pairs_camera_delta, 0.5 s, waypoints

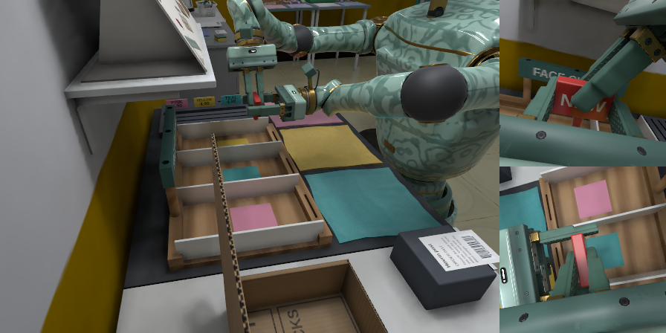R 14 -157 738, 11 99 9, -98 12 -14, 13. L 1 -146 742, -98 11 -14, -18 -56 81, 59. Base. Camera 522, -1 -82 -57

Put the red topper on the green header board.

R: position x=+0 y=+0 z=+0 rotation rx=+0.0 ry=+0.1 rz=-0.1 grip=+20 | L: position x=+0 y=+0 z=+0 rotation rx=+0.0 ry=-0.1 rz=+0.2 grip=-10 | base forward=+0 left=+0 turn_left=+0.0
